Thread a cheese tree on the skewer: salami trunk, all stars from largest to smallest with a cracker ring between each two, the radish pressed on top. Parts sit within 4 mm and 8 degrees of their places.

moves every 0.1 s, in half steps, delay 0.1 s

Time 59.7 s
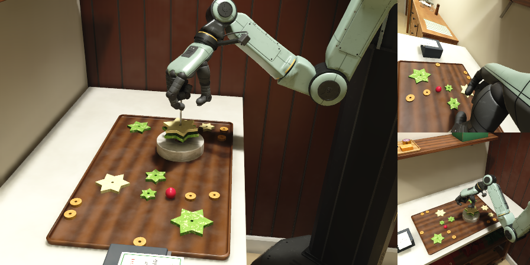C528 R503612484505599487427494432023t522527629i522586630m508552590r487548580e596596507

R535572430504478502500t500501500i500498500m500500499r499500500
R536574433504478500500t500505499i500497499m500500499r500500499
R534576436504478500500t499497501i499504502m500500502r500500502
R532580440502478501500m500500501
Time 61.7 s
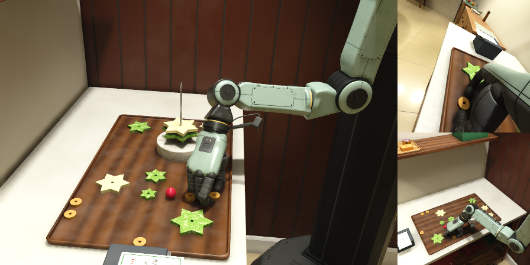C528 R518654455508600496457500410020t522528628i523584630m508552589r486548580e606598503

hold
Rt500502500i500499500
R502504501t500505500i500496500
hold
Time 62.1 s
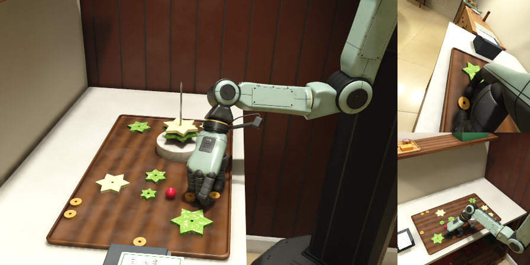C528 R518654455508600496457499410018t522530628i523583630m508552589r486548580e606598503

R500506500i500496500
Ri500496501
Ri500496501
Rt500503501i500496501
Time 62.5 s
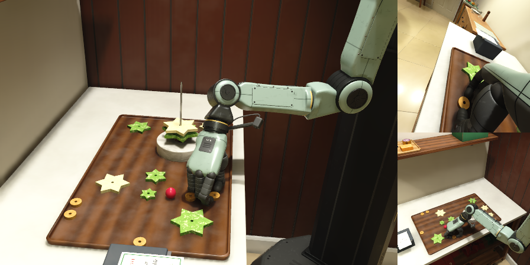C528 R517654455508600496457500410014t522533628i523579630m508552589r486548580e606598503

Rt500503500i500495500
Rt500504500
R504506502t500499500i500499500
R502504501t500500499m500500498r500500498
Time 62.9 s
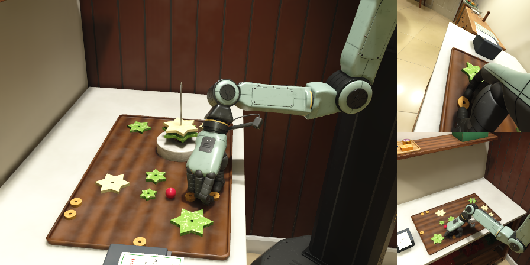C528 R517654455508600496457499410010t522535629i523576630m508552589r486548580e606598503

R502492501m500500497r500500497
R501476503t500501500i500499500m500500497r500500497
R497448507500510500500m500500498
R493426517500522500500m500500498r500501498
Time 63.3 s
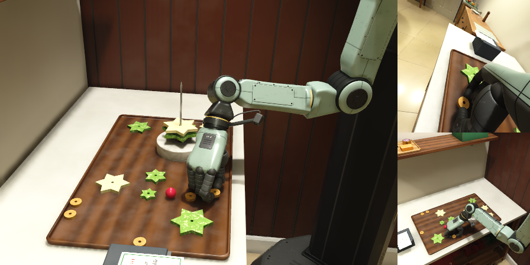C528 R517650455508600496456500410011t522534628i523576631m508552586r486548577e606598503

R489416536500530500500i500498499
R483414554501534498500
R479418565501536498500
R474422570500536500500t500501500
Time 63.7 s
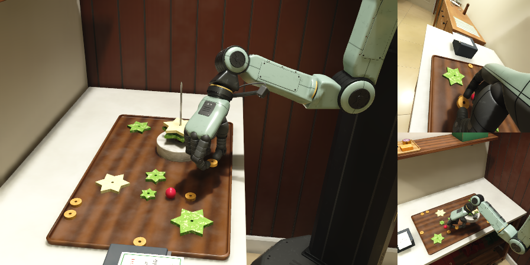C528 R515631464507600494436500423010t522534629i524575630m508552585r486549575e608598504

R471424572500534500500
R470422574501534498500
R470422574503534499500
R470426574503534499500
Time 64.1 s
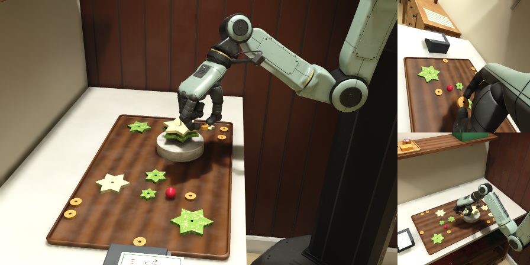C528 R509614480505600492418499442010t522535629i524575630m508552585r486549575e605598505

R469430578501536498500
R469434582501536498500
R468444589503536499500
R467456591502536501500
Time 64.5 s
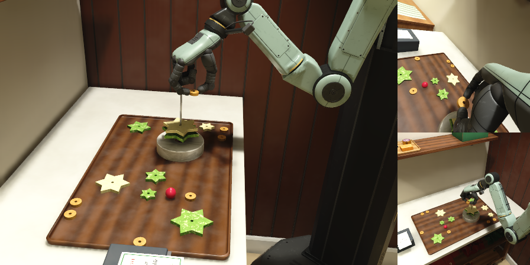C528 R502600497503600491406500466010t522535629i524575630m508552585r486549575e595596508

R467474586502534501500
R470488574503528499500
R479498550503518499500
R488502528502510501500
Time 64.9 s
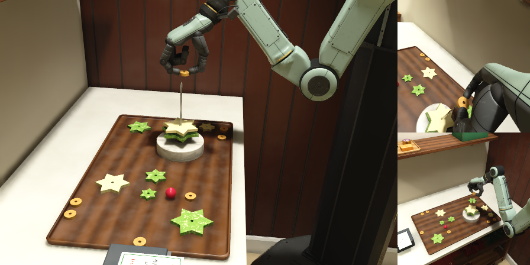C528 R495594514501600491401500488010t522535629i524575630m508552585r486549575e588594512

hold
R499500502
hold
hold
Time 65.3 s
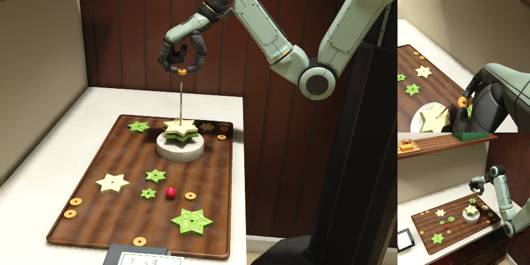C528 R494595517500600491400500491010t522535629i524575630m508552585r486549575e587594513

R500502491
R500504485
R502506481
R501508483
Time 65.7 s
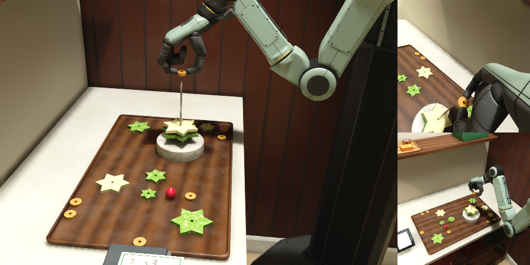C528 R494596514501600491400500491010t522535629i524575630m508552585r486549575e588594512

R501512487
R499514493t501501499i500499500
R499516497
R500520500
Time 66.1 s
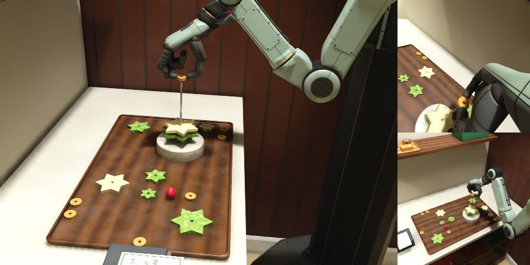C528 R494598512501600491400500491010t522535629i524575630m508552585r486549575e590594511

R500524500
R502526501498500499500
R502530501492502499500
R499536502486502498500
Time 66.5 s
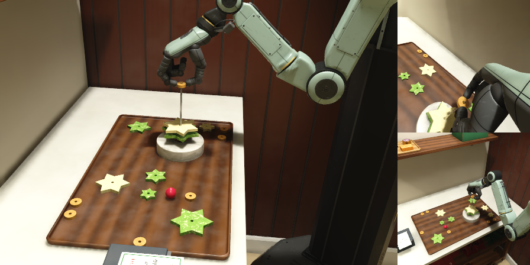C528 R494603512501600490400500491009t523535628i524576630m508552585r486549575e592595510

R499546502481500498500
R500556504478500499500
R501566503483500499500
R502570501491500500500
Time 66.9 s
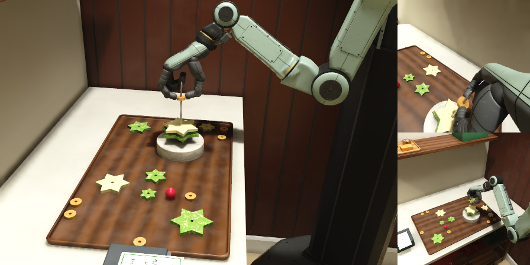C528 R494614512503597476400500492009t523535628i524575630m508552585r486549575e597596511

R500570500
R500566500
R501550498
R500530500
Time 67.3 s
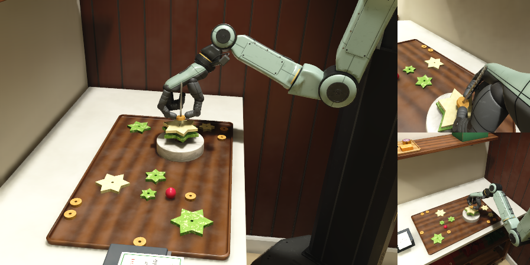C528 R494630512502596473400500491009t523536628i524575630m508552585r486549575e602597510

R502514501500500500500i500498500
hold
hold
R500500500t499501500
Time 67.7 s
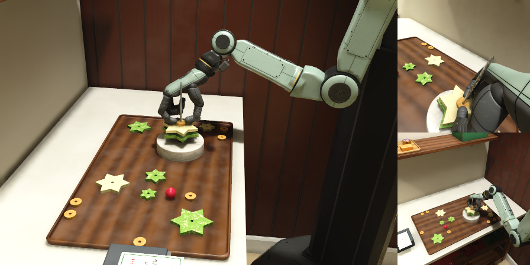C528 R494632512502596473400500491008t523536628i524575631m508552585r486549575e603597510

hold
R500498500t500497501i500503500m500500501r500499501
R500496500t500491501i499510500m500500503r500499503
R500496500t499488501i498514500m500500505r500499504
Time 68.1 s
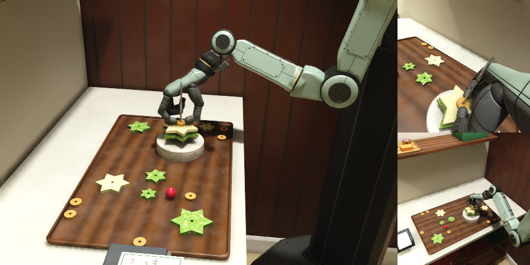C528 R494632512503596474400500491014t522532629i523578631m508552586r486549577e603597510

R500494500t499490501i498512499
R499482502t499495500
R500470504
R500466511
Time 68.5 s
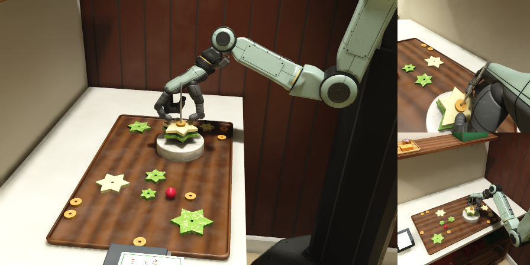C528 R494628512502596474400500491029t521523629i522590630m508552590r486548579e602597510

R497468516
R498476514
R500488511
hold
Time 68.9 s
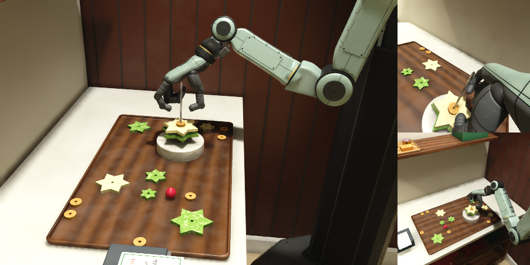C528 R494623515502596473400500491029t521523629i522590630m508552590r486548579e600597511

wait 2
Ri503495503
hold
Ri503495503
Ri503495502
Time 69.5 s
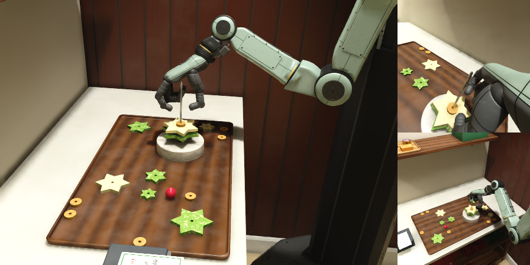C528 R494623515503596473400500491027t521523629i524587632m508552590r486548579e599597512

Ri502495502
Ri502496502
Ri501499502
Ri500501503
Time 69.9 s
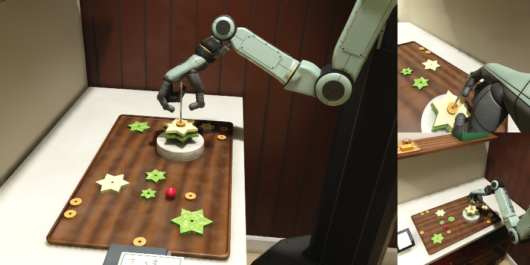C528 R494623515503596473400500491024t521523629i527581635m508552590r486548579e599597512

Ri500502503
Ri500503503
Ri500503503
Ri500503502
R500496500i500504502
R497476507499498502500i500504502
R494452513498496504500i500503502
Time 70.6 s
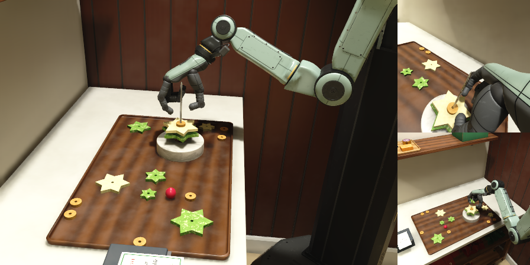C528 R494623515503596473400500491027t521523629i527586641m508552590r486548579e599597512

R497426503500492504500i500503502
R502414486499486506500i500503502
R506420455499482508500i500503502
R509440423499480508500i500503502
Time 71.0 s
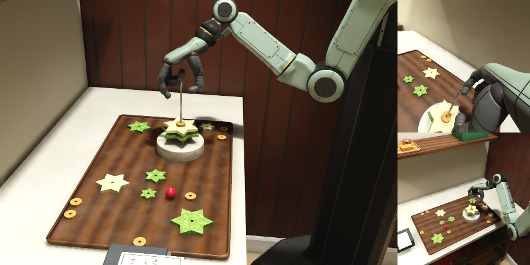C528 R494606515500596473401495484030t521523629i527592644m508552590r486548579e593595514

R510468402499480508500i500503502
R508494395499484508500i500503502
R508516397499488506500i500504502
R509528399498492506500i500504501
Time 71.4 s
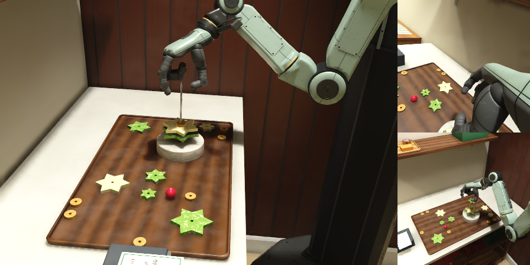C528 R495600493497596473405489471032t521523629i527596647m508552590r486548579e596596508

R510540402495494507500i500505501
R511548404497494507500i500504501
R514554408498494506500i500504501
R515558410496496505500i500504501
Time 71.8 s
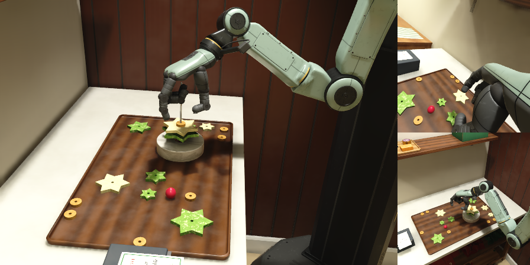C528 R497609472495596472407485466035t521523629i527602649m508552590r486548579e605598504

R517562416496498505500i500504501
R518566418497498503500i500504501
R520570419497496503500i500504501
R521574422498496506500
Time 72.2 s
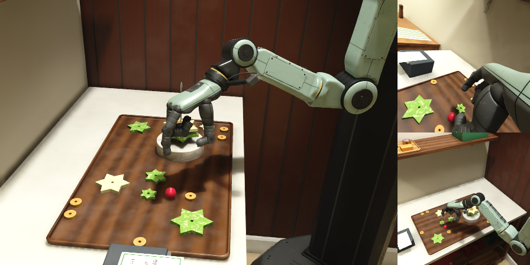C528 R501621455494595470408483464037t521523629i527607650m508552590r486548579e610598503

R521576426498498506500i500501500
R522578433497500503500
R520574443497500503500
R517564455
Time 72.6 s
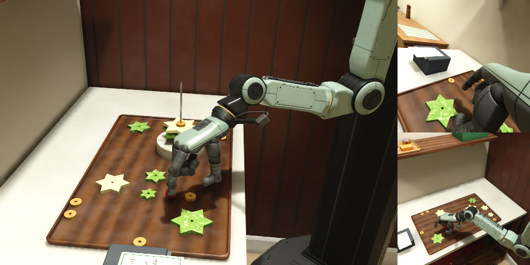C528 R506639437492595469410480462038t521523629i527609650m508552590r486548579e615599503

R512544472498500504500
R506524485
hold
R500502500
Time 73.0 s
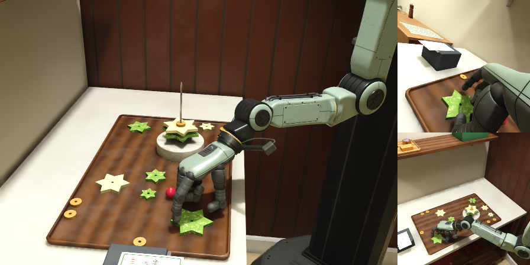C528 R508647431490594468410478462038t521523629i527609650m508552590r486548579e616599504

hold
hold
R496512500
R492522499
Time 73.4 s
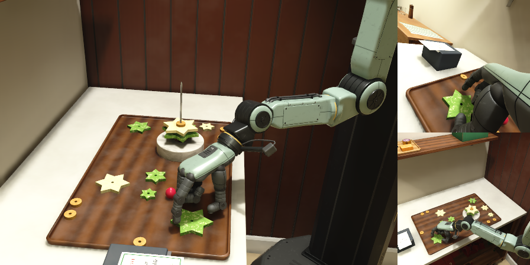C528 R508647431490594468410478462038t521523629i527609650m508552590r486548579e616599504

R494522499
R497518501
R500510500
hold
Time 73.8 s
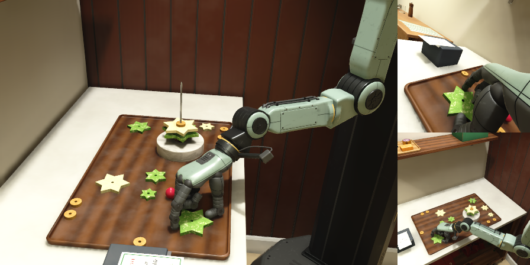C528 R507651431490594468410478462038t522523629i527609650m508552590r486548579e614599503

Rt500499500
hold
Ri500492500
Ri500487500
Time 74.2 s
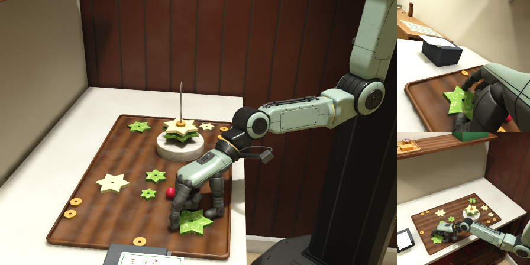C528 R507652431490594468410478462037t522523628i527607650m508552590r486548579e614599503

Ri500487500
Ri500487500
Ri500487499
Ri500487499
Ri500487499
Rt500501500
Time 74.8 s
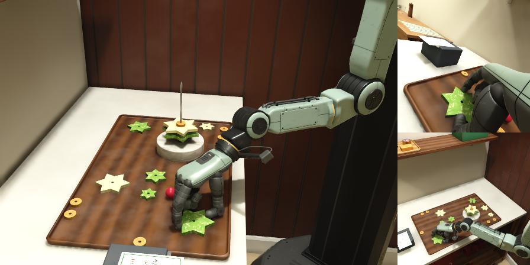C528 R506651431490594468410477462034t522522629i528598650m508552590r486548579e614599503

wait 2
R502492501
R501476503
R497450512500502500500
R498430525500504500500
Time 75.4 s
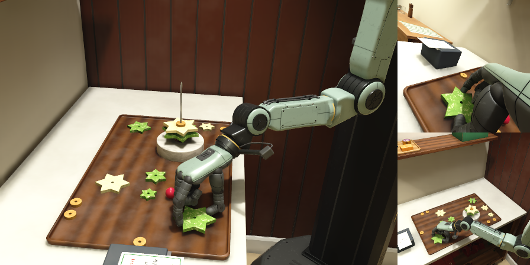C528 R506648432490594468410478462035t522521630i528597650m508552590r486548579e615599503

R495418541500506500500
R493414556500508500500
R490416568500508500500
R489420576501508498500
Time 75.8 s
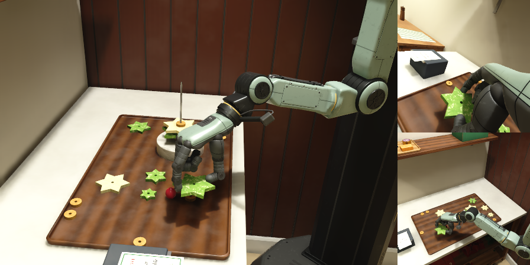C528 R505628444488594468408477468035t522521630i528597650m508552590r486548579e617599505

R488426582501506498500
R489430585500506500500
R489434587502506501500
R489436591503506499500
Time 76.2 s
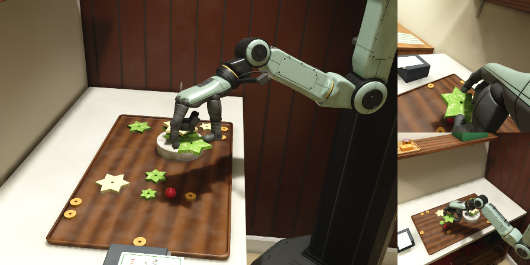C528 R503612462486594469407477472035t522521630i528597650m508552590r486548579e616599505

R488438593503506499500
R488440593503506499500
R488442593501508498500
R487446595500510500500
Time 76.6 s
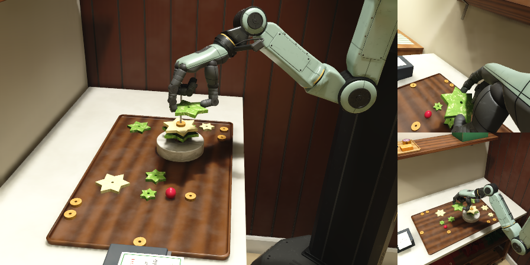C528 R500599483485594470405478477035t522521630i528597650m508552590r486548579e609598506

R485456600500514500500
R485470605501516498500
R487486597501514498500
R488498582500512500500
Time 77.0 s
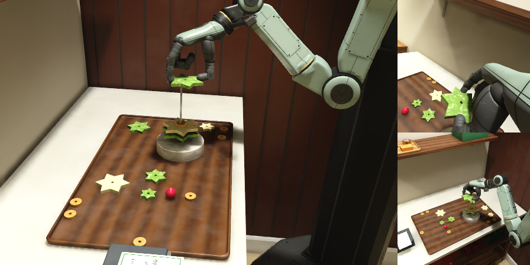C528 R498592502482594471403478486035t522521630i528597650m508552590r486548579e603598509

R491502555500510500500
R496500529
R500500511
hold
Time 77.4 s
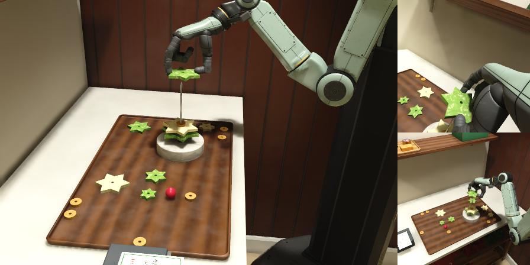C528 R496592512481594472403478492035t522521630i528597650m508552590r486548579e601597512

hold
hold
R497504501502500501500
R495510502
R496514500
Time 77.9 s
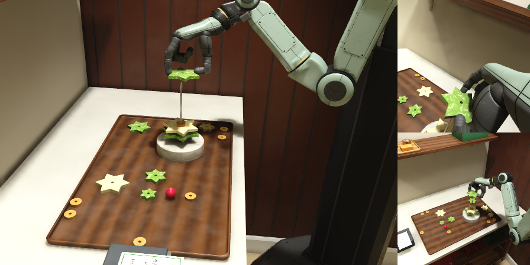C528 R496593513481594473403478491035t522521630i528597650m508552590r486548579e601597511

R498516499
R500516500
R500518500
R500522500
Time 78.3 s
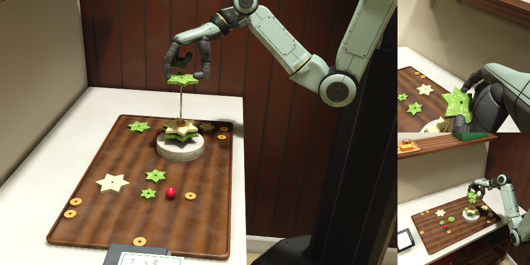C528 R495597513481594473403478491035t522521630i528597650m508552590r486548579e602597511

R500526500
R500538500
R500552500
R500568500498500499500
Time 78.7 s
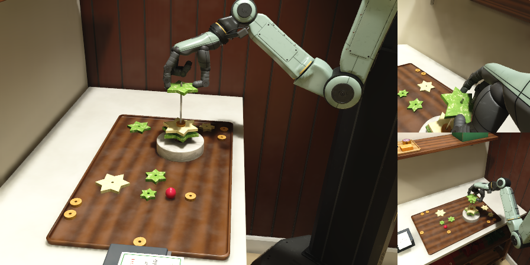C528 R495606513481594473403478491035t522521630i528597650m508552590r486548579e607598509

R502580501
R502582501
R502578501
R500558500
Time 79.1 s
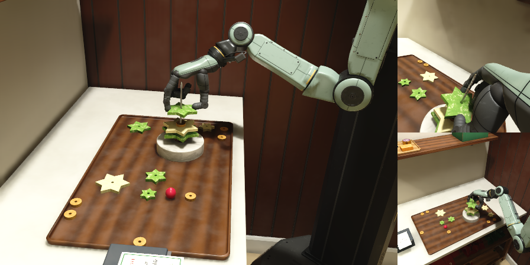C528 R495621513482594472403478491035t522521630i528597650m508552590r486548579e611599508

R500536500
R500516500
hold
hold
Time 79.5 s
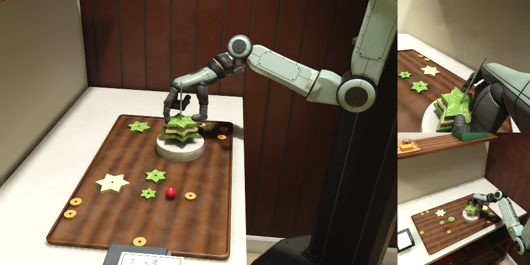C528 R495628513481594472403478491034t522521630i528596650m508552590r486548579e614599507

hold
Rt500501500i500509500
Rt500501500i500513500
Rt500499500i500513499
